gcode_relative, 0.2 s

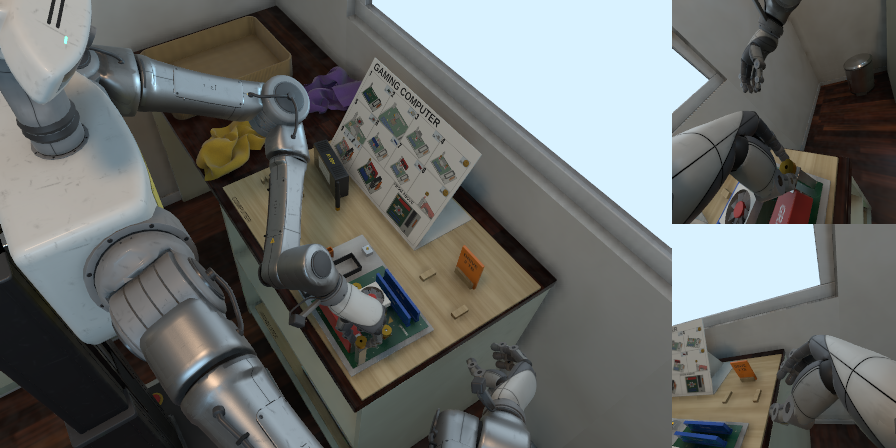R 540 -404 184, 13 76 -64, 99 -17 0, 36, tips 14 24 134, 25 76 135, 6 77 135, -11 78 132. L 379 -231 128, 1 -2 -100, -68 74 -2, 9, tips 16 -32 134, 17 -66 135, 7 -48 68, -11 -47 60. Base. Camera 81 -602 1133, 33 51 -79, 84 -54 0

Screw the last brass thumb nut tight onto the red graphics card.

T2 G91 G1 X-0.1 Y1.2 Z0.1 A0.0 B0.0 C0.0 S0.0
